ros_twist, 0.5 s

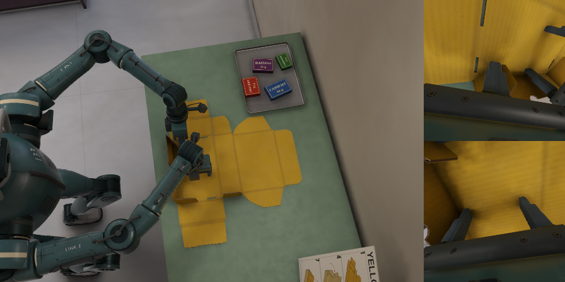R 552 49 815, 0 0 -100, 100 6 0, 85. L 517 157 828, 2 -40 -91, 5 -91 40, 0. Base. Camera 603 -391 2215, 1 37 -93, 100 -7 -2

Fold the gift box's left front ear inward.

right_twist: {linear: {x: 0.000, y: 0.000, z: 0.000}, angular: {x: 0.00, y: 0.00, z: 0.00}}
right_gripper: {position: 0.085}
left_twist: {linear: {x: -0.064, y: -0.026, z: -0.001}, angular: {x: -0.05, y: 0.00, z: 0.00}}
left_gripper: {position: 0.000}
cmd_vel: {linear: {x: 0.000, y: 0.000}, angular: {z: 0.000}}
